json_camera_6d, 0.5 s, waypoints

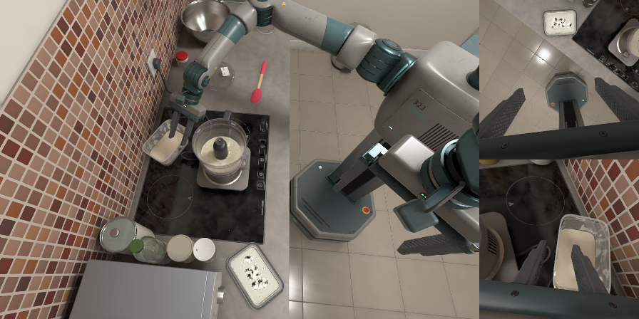R -240 -81 944, -38 76 53, -84 -52 14, 46. L 229 94 419, -1 42 91, -64 -70 32, 128. Camera 946, 2 -42 -91
{"right": {"position": [-0.240, -0.081, 0.944], "rotation": [-0.383, 0.391, -0.837, -0.842, -0.520, 0.143], "gripper": 0.046}, "left": {"position": [0.229, 0.094, 0.419], "rotation": [-0.767, 0.577, -0.281, -0.642, -0.699, 0.316], "gripper": 0.128}}

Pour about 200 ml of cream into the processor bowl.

{"right": {"position": [-0.256, -0.043, 0.994], "rotation": [-0.383, 0.390, -0.837, -0.842, -0.521, 0.142], "gripper": 0.046}, "left": {"position": [0.228, 0.095, 0.419], "rotation": [-0.767, 0.577, -0.281, -0.642, -0.699, 0.314], "gripper": 0.128}}
